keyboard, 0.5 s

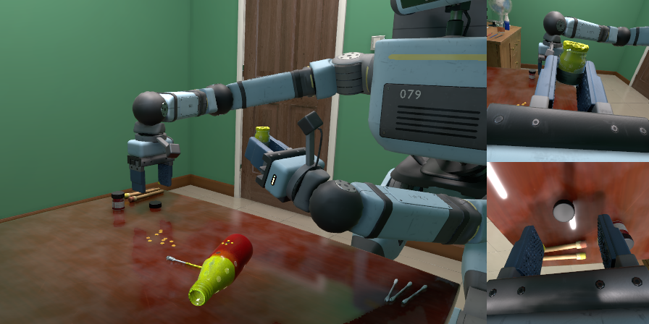R -206 269 934, 0 100 0, -64 0 -77, 64. L 34 135 700, -61 -34 71, 76 0 65, 26. Camera 326, 1 22 98, 100 -3 0

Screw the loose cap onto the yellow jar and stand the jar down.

R> d1 f3 q1 x14 L> x5
